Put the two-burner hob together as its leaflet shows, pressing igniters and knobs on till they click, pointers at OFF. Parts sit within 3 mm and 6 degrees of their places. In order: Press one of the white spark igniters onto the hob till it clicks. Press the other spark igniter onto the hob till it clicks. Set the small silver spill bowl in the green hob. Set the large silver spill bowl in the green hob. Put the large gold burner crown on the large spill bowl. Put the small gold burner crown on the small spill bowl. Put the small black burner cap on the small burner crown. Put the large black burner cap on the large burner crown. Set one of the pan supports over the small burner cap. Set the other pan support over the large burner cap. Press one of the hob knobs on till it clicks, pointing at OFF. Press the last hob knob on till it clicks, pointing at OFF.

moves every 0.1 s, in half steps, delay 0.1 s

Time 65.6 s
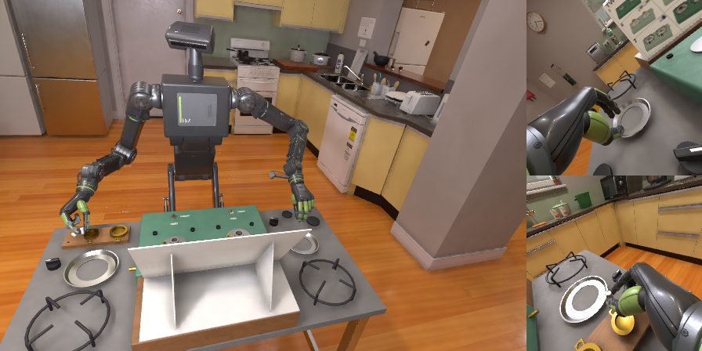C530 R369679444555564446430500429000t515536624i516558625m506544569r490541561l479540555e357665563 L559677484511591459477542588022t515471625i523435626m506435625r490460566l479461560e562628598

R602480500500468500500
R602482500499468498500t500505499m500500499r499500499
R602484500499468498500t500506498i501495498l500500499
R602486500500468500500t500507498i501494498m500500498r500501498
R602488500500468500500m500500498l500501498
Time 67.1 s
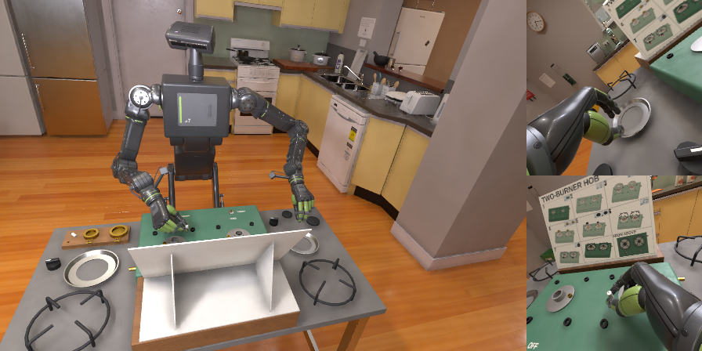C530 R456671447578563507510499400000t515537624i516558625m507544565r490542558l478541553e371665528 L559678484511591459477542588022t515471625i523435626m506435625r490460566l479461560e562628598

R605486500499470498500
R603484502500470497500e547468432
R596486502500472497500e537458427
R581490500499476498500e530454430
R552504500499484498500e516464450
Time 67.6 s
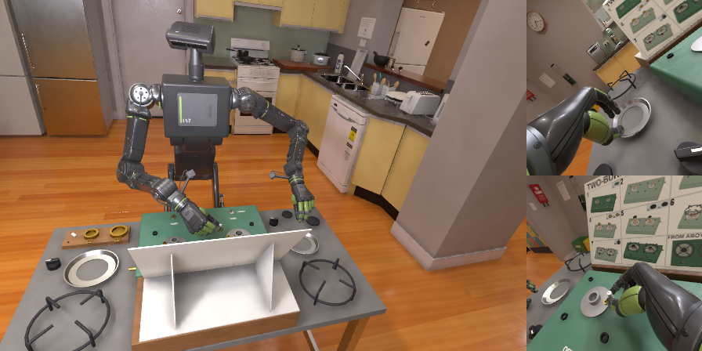C530 R484668448573562529537499407000t515537624i516558625m507544565r490542558l478541553e384658509 L559678484511591459477542588022t515471625i523435626m506435625r490460566l479461560e562628598

R523516499e500478472
R503514500
R497502500500500500500i501495499
Rt501504499i500496499m500500501r500500501
R498498501m500500502l501499501
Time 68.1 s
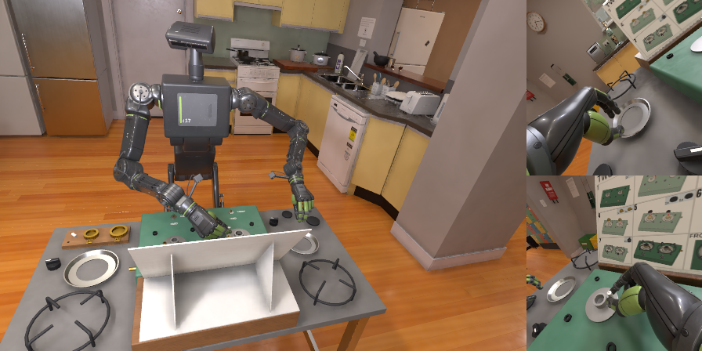C530 R489671448571562532542499409000t515537624i516558626m507544565r490542558l478541553e385652502 L559677484511591459477542588022t515471625i523435626m506435625r490460566l479461560e562628598

hold
Rr500500501
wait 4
R497496503
hold
R496496501
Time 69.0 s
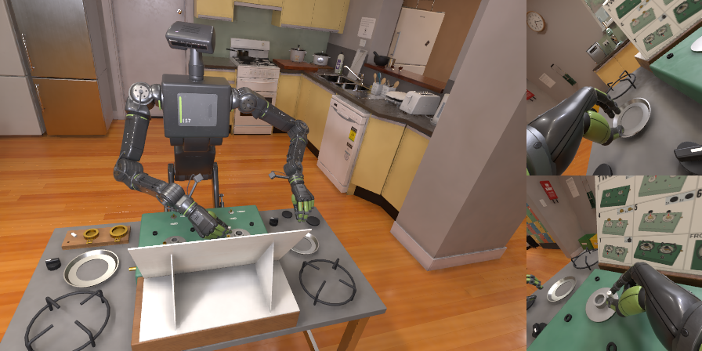C530 R489671448571562532542499409000t515537624i516558626m507544567r490542560l479540554e385652502 L559678484511591459477542588022t515471625i523435626m506435625r490460566l479461560e562628598

hold
hold
R497506505
R495514510
R493516511
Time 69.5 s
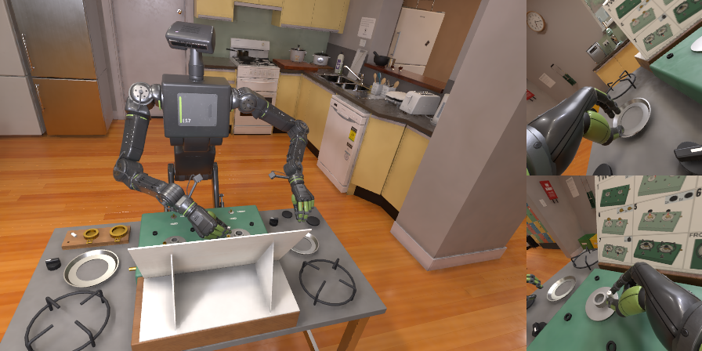C530 R489672449571562532542499409000t515537624i516558626m507544567r490542560l479540554e385653502 L559678484511591459477542588022t515471625i523435626m506435625r490460566l479461560e562628598

R495512507
hold
hold
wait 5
R500502503499500498500
R501504502496500498500
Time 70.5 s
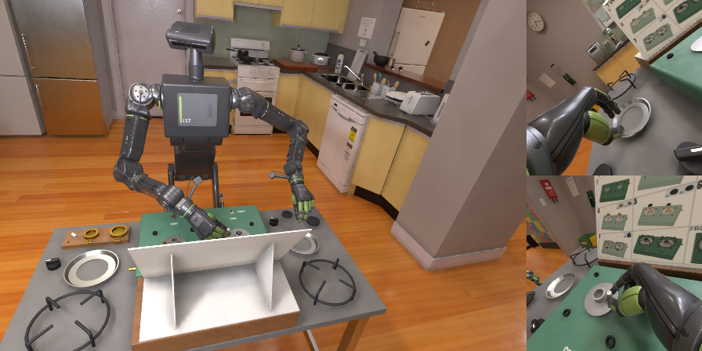C530 R489674450571562532542499409000t515537624i516558626m507544567r490542560l479540554e385654504 L559678484511591459477542588022t515471625i523435626m506435625r490460566l479461560e562628598

R503504500
R503504500
R498506501
R497508503
R496506501
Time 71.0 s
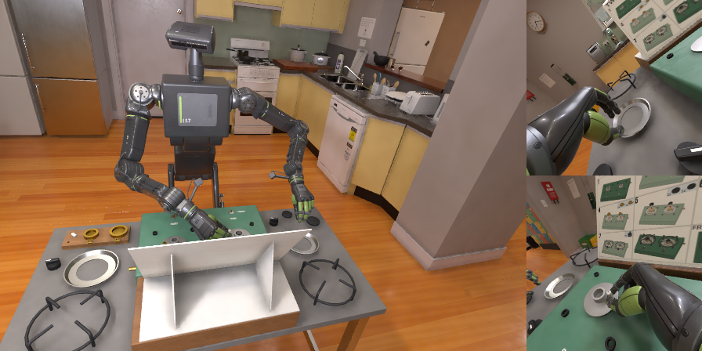C530 R489676450572562531542497409000t515537624i516558626m507544567r490542560l479540554e385654504 L559678484511591459477542588022t515471625i523435626m506435625r490460566l479461560e562628598

R498502501
hold
R498500501
hold
Rt500505498i501494498
Rt500506498r500500499
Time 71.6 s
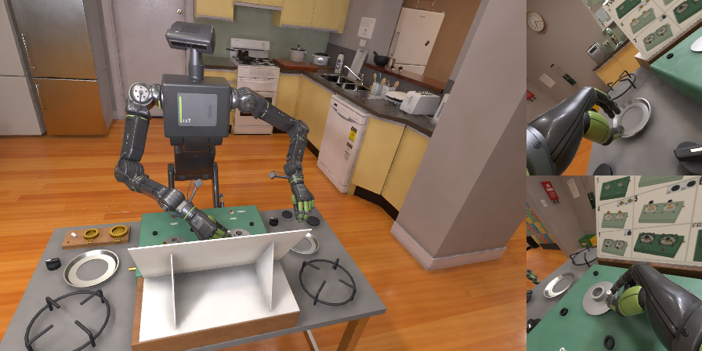C530 R489677450572562531542497409000t516537624i516558626m507544567r490542560l479540554e385654505 L559678484511591459477542588022t515471625i523435626m506435625r490460566l479461560e562628598

Ri501493498m500500499l500501499
Ri501494498
Rr500500499
Rt499508498i501492498m500500499
Rt500514495i502487495
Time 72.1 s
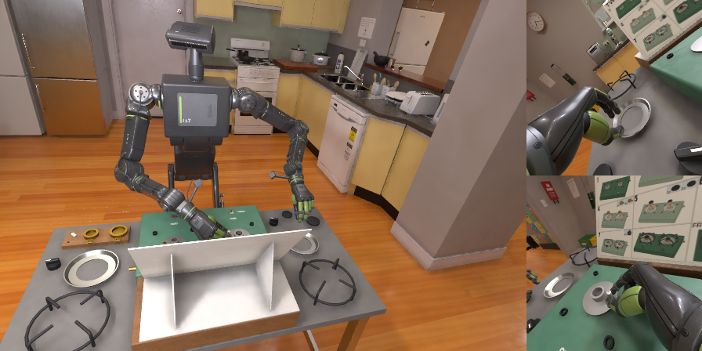C530 R489677450572562531542497409000t516537624i516557625m507544566r490542559l479541553e385654505 L559678484511591459477542588022t515471625i523435626m506435625r490460566l479461560e562628598

Rt501518494i503483493m500500498r500501498l500500499
R497506503m500501498l500501498
R495512504m500501498
R494516505r499501499
R494520505501500502500i503483493m500500499
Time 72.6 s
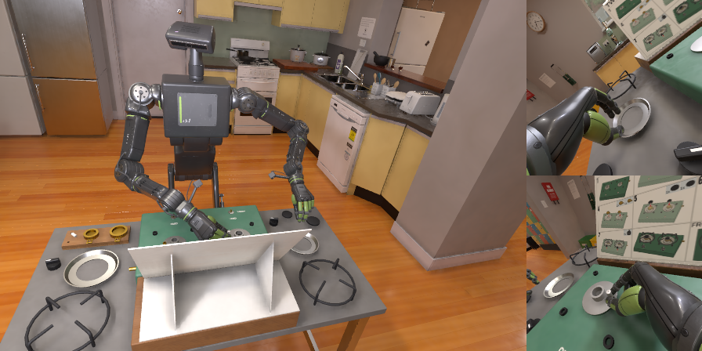C530 R489677450572562531542496409000t517538624i516557625m507545564r490543557l478542551e385655505 L559677484511591459477542588022t515471625i523435626m506435625r490460566l479461560e562628598

R494524505
R494526505t498515494r500500499
R495524507
hold
Rt496510496i502486495
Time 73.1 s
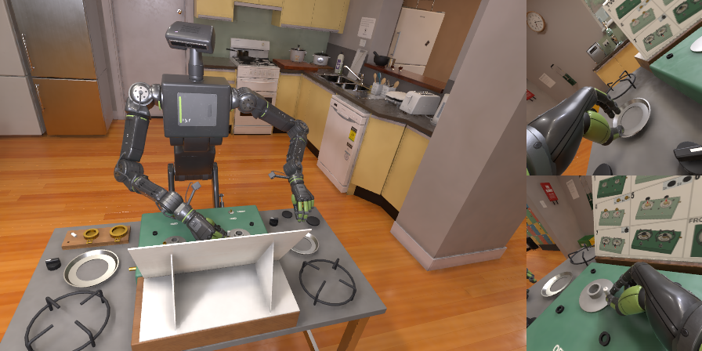C530 R488679449573562530541496409000t516544622i516554624m507545563r490543556l478542551e384655506 L559678484511591459477542588022t515471625i523435626m506435625r490460566l479461560e562628598

Rt501504499i501493498m500500501r500500501
Rt501505498i501492497l500499501
R509502511t502506498
R511494509t502501500i501496499m500499501
R512488508t501499500i500499499m500499502r500499502l501500502
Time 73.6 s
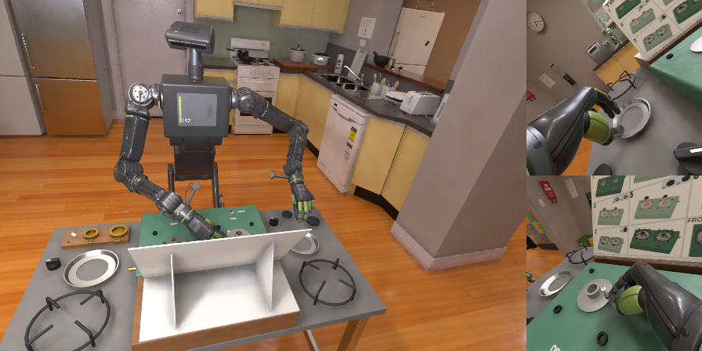C530 R487680449572563530541497409000t514544622i517551624m507545564r490543557l478541552e384655506 L559677484511591459477542588022t515471625i523435626m506435625r490460566l479461560e562628598

R515484508m500499503r500499503l501499503
R514484507t501501500i500498499m500500503
Rt502501500i500498500
Rt503501500
R509492508
hold
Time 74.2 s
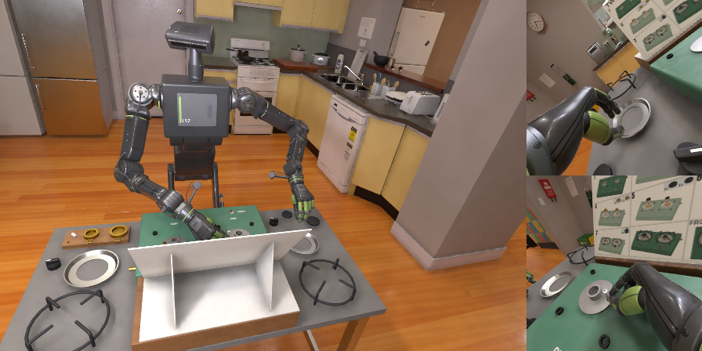C530 R488678449571563531541498409000t512542622i517552624m507544568r490542560l479540555e385654505 L559677484511591459477542588022t515471625i523435626m506435625r490460566l479461560e562628598

hold
R502496506m500500501r500499501l500500501
R496498501
Rt503498501i500501500m500500502r500500502l500500502
Rt502492502i499507501m500499503r500500502l501499502
Rt501488502i498511501m499499505r500500503l500499504
Rt501489501i499510501l500499502
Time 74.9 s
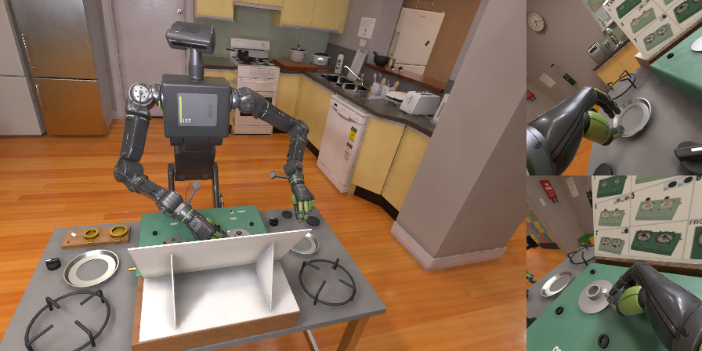C530 R488678449572562531542498409000t514539623i516554624m507544570r490541562l479540557e385654505 L559678484511591459477542588022t515471625i523435626m506435625r490460566l479461560e562628599

R497498500r500500502l500500502
Rt500498500
Rr500499501
R498496501r500499501
R501492504
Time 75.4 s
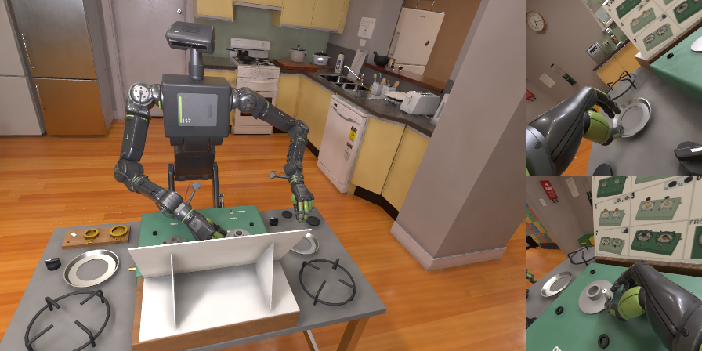C530 R488679449572562531542498409010t515529624i516564625m506543574r490541565l478539560e385654505 L559678484511591459477542588022t515471625i523435626m506435625r490460566l479461560e562628598

R505490506
R508490506
R507490505
R504492505
hold
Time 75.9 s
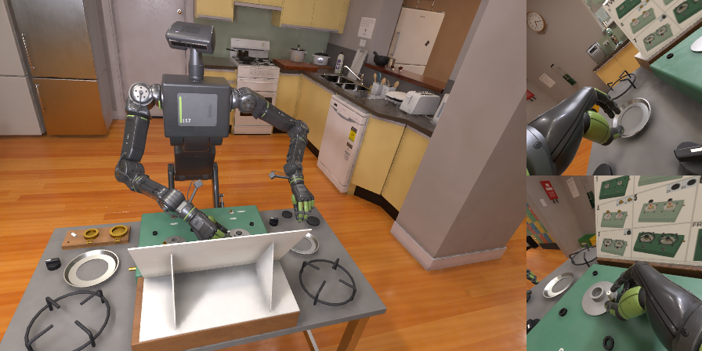C530 R490677449572562531542497409010t515529624i516564625m506543574r490540566l478539560e386654505 L559678484511591459477542588022t515471625i523435626m506435625r490460566l479461560e562628598

R497498503
hold
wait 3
Rt500505500i500495500
hold
Rt500505500i500495500
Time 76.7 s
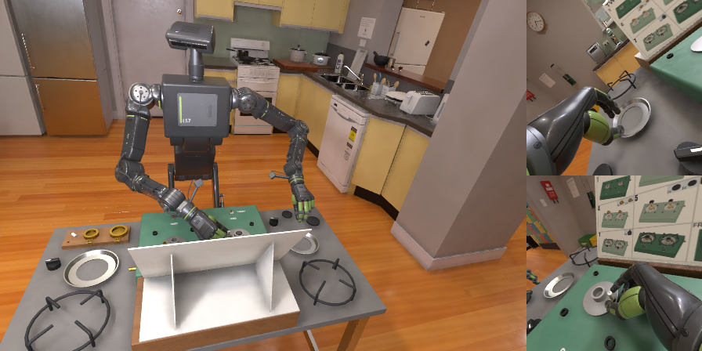C530 R490677450572562531542497409006t515532624i516562626m506543574r490540566l478539560e386654505 L559678484511591459477542588022t515471625i523435626m506435625r490460566l479461560e562628598

Rt500505500i500495500
Rt500505500i500495500
Rt500501500i500497500
Rt501507497i501493497m500500499r500500499l500500499
Rt501513495i502486494m501500497r500500497l501500497
Rt502518493i503482492
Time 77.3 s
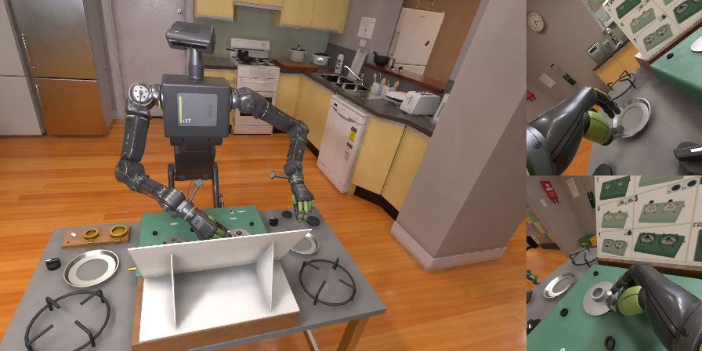C530 R490677450572562531542497409000t515536625i516557626m506543574r490540566l478539559e386654505 L559678484511591459477542588022t515471625i523435626m506435625r490460566l479461560e562628598

Ri503483493m500500497r500500497l501501497
R498494501m500500497r500500497l501501497
R498488501m500500497r500500497
R498486501m500500497r500500497l500500498
hold
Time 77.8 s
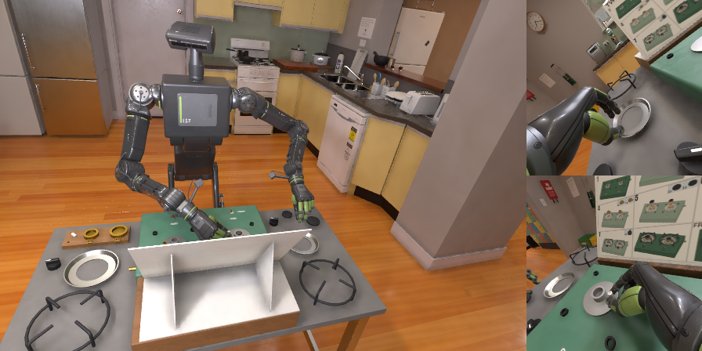C530 R490676450571563531542498409000t514537624i516556625m507543569r490540561l479540555e386654505 L559678484511591459477542588022t515471625i523435626m506435625r490460566l479461560e562628598

Rm500500497r500501497l500500498
hold
Rt504517494m500500497l500501498
hold
Rm500501498r499501499l500501499
hold
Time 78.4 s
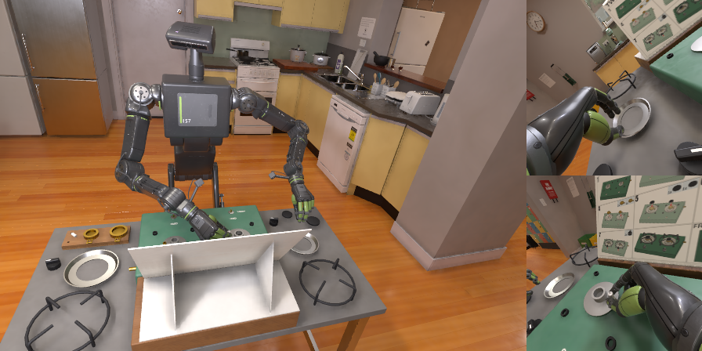C530 R490676450571563531542498409000t513537624i516556625m507544564r490541557l478541551e386654505 L559678484511591459477542588022t515471625i523435626m506435625r490460566l479461560e562628598

hold
Rt503509497i502491497
Rt501500500i500500501m500499500
Rt501498500i500502500
Rt500497500i499504500r501500500
Rt501494500i499508499m500500502r500500502l500499501
R496504501t501494500m500500505r500497503l501497503
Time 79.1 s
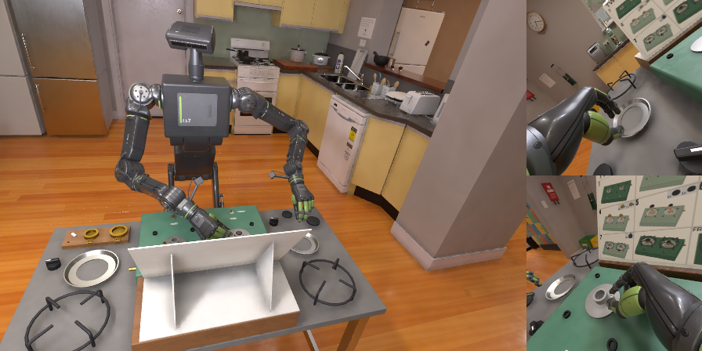C530 R490674450572562531542497409002t513534624i516558626m507544563r490542556l478541551e386654504 L559677484511591459477542588022t515471625i523435626m506435625r490460566l479461560e562628598

Rt501497500m500500504r500499506l501499505
Rt501499500m500500507l500499504
R493492501r500500503l500499503
R486474499m499500505r500500502l500500502
R466468497500504506500t501498500i500502500r500500502l501500502
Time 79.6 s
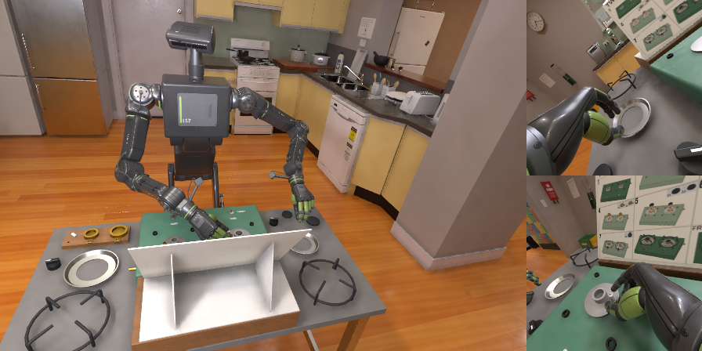C530 R489675450572562531542497409011t514529624i515565625m507543571r490540563l478538556e385654504 L559678484511591459477542588022t515471625i523435626m506435625r490460566l479461560e562628598

R443476498502508514500r500500502
R422490501502512521500m500500501r500500502l500500502
R409500504502516527500t500499500
R402506505502518530500
R402506505503518531500
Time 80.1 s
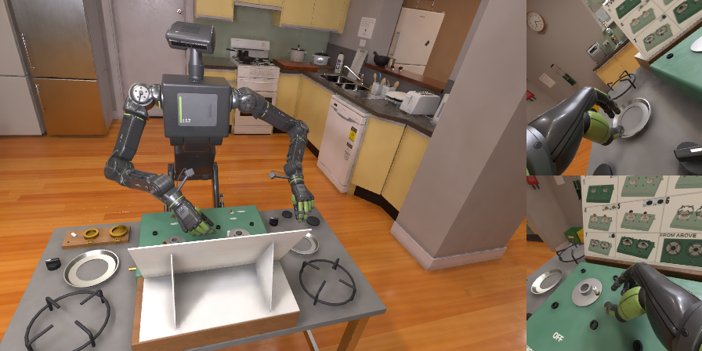C530 R473671449564572525533504406014t515527624i515567625m506543574r490540566l479539559e374653505 L559678484511591459477542588022t515471625i523435626m506435625r490460566l479461560e562628598

R402506505505518530500
R400506503503518531500e445478500
R400508503503516531500
R402506502503516531500
R402508502504518533500
